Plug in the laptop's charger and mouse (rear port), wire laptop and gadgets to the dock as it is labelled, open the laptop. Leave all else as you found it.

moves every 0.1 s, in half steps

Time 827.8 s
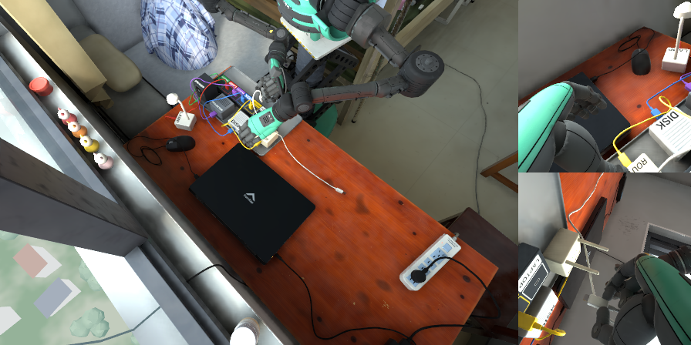C566 R494686404427543447558499419003t517534606i518557608m507545562r490543556l478542551e447651500 L489683372481593532586500551080t515501624i521406625m504405625r487405622l472405606e603637383

Le501512503
Le501522503
Le499530504
L503500499e501526504
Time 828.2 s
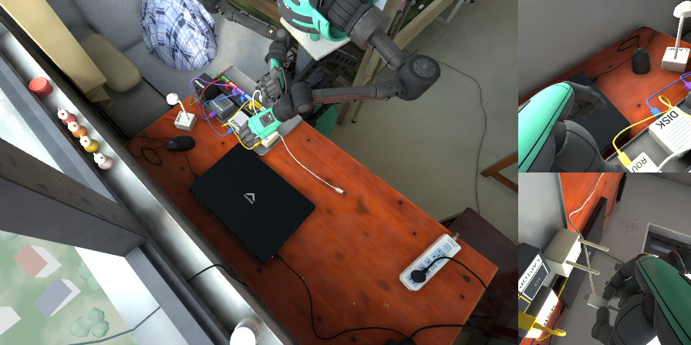C566 R493686404427543447558499419003t517534606i518557608m507545562r490543556l478542551e447652499 L489683372481593532586500551080t515501624i521406625m504405625r487405622l472405606e603641384

Le499524504
R500502500 Le498532506
Le496540507
L500498500e493542508
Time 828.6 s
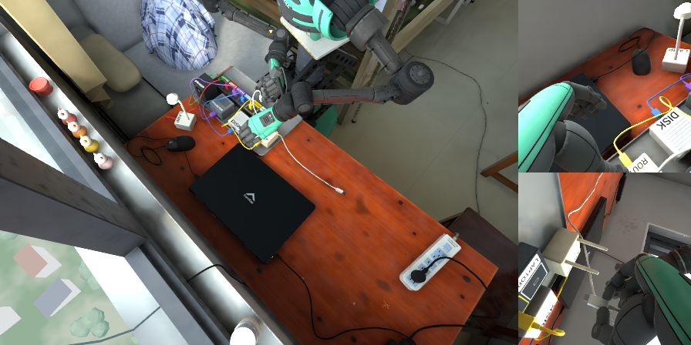C566 R493686404427543447558499419003t517534606i518557608m507545562r490543556l478542551e447651500 L489682372481593532586500551080t515501624i521406625m504405625r487405622l472405606e602648385

Le493542508
hold
L500500500
hold
hold
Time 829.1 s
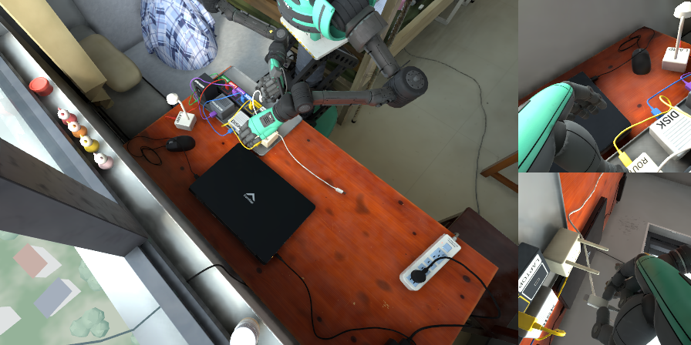C566 R493686404427543447558499419003t517534606i518557608m507545562r490543556l478542551e447651500 L489683372481593533586500550080t515501624i521406625m504405625r487405622l472405606e601653386

L503498499507494498500
L505496497516488497500e504480495
L508496496525482495500e506468494
L508494494529478494500e506466494
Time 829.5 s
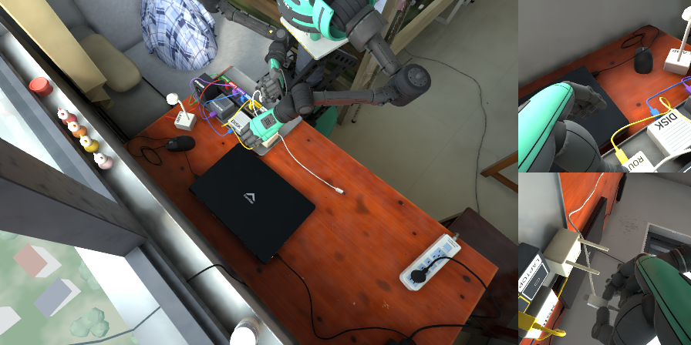C566 R493686404427543447558499419003t517534606i518557608m507545562r490543556l478542551e447651500 L490682371480589540582493557080t515501624i521406625m504405625r487405622l472405606e602650385

L508492494529478494500e504466493
L510494495531478495500e502470494
L509496497531478495500e503480499
L509494497531478493500e504482499
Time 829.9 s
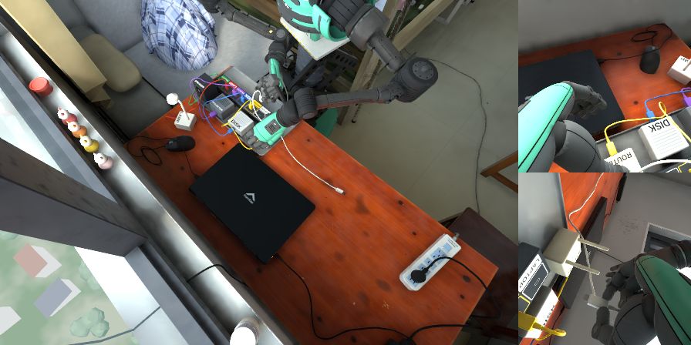C566 R493686404427543447558499419003t517534606i518557608m507545562r490543556l478542551e447651500 L492681371476579556571476566080t515501624i521406625m504405625r487405622l472405606e603644384

L510494495531478493500e503476497
L509498497529478494500e504482499
L505498497518486497500e502492501
hold
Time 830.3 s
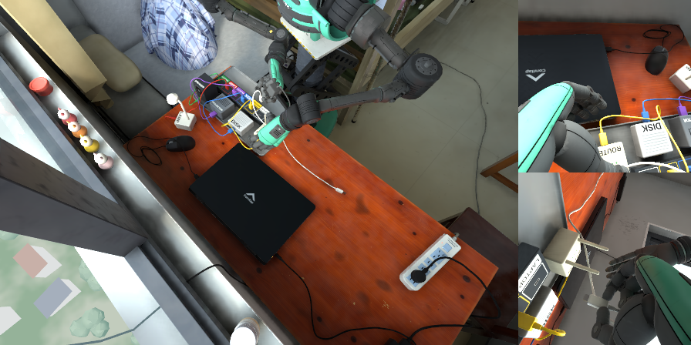C566 R493686404427543447558499419003t517534606i518557608m507545562r490543556l478542551e447651500 L494680370470569566560460569080t515501624i521406625m504405625r487405622l472405606e604640384

hold
hold
hold
L500498500501500498500
L498496499503498499500
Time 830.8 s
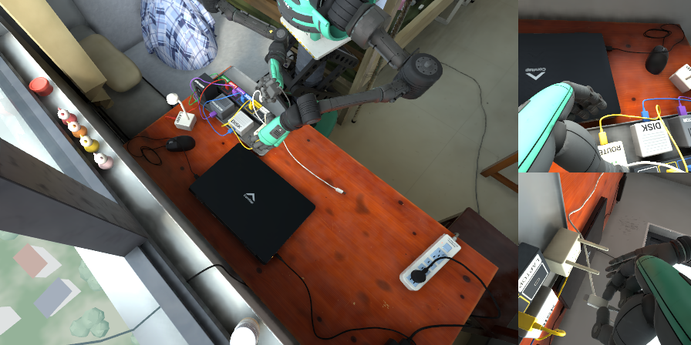C566 R493686404427543447558499419003t517534606i518557608m507545562r490543556l478542551e447651500 L494680370470569566560459569080t515501624i521406625m504405625r487405622l472405606e603640384

L496494499503494499500
L496494499505492497500
L494492500508490496500e495486494
L492488500510486495500e494478492
